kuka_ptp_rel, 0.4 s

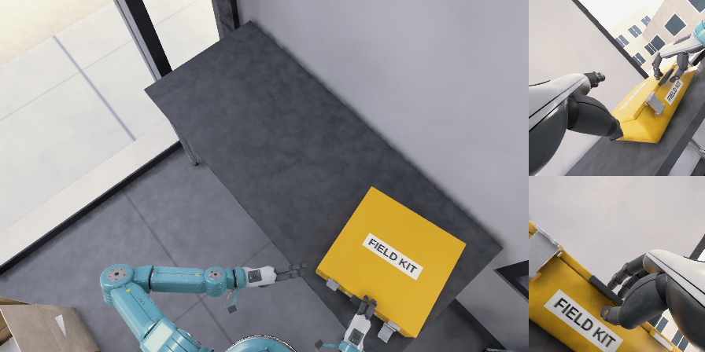R joints 63 36 -106 123 -46 -92 102, 491 -99 90, 80 6 -60, 60 5 80, 27, tips 15 28 124, 25 70 127, 2 68 123. L joints 1 72 -25 141 -5 -15 60, 404 159 133, 47 -44 -76, -56 52 -65, 82, tips 8 -49 115, 27 -142 99, 4 -151 104. Torso joints 265. Base. Camera 275 74 1339, 29 26 -92, 60 -80 -4

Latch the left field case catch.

R: PTP_REL {A1 0.02, A2 -0.02, A3 0.02, A4 -0.06, A5 0.05, A6 0.05, A7 0.02}
R: GRIP(19.1)
R: SET_index({index_x -5.5, index_y -5.7, index_z -2.9})
R: SET_middle({middle_x 2.1, middle_y -5.7, middle_z 1.5})
L: PTP_REL {A1 -0.40, A2 0.39, A3 0.51, A4 -0.06, A5 0.08, A6 0.36, A7 0.34}
L: GRIP(81.8)
